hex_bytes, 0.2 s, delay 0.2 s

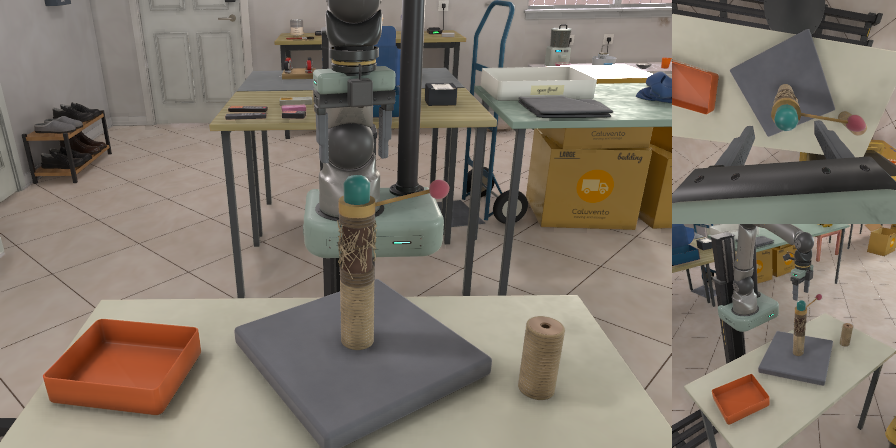R 22 262 848, 0 100 0, 98 0 22, 81. Base. Camera 641, -1 41 91, 100 2 0

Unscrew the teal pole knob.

7F980E82A7E680A8CF438800800800
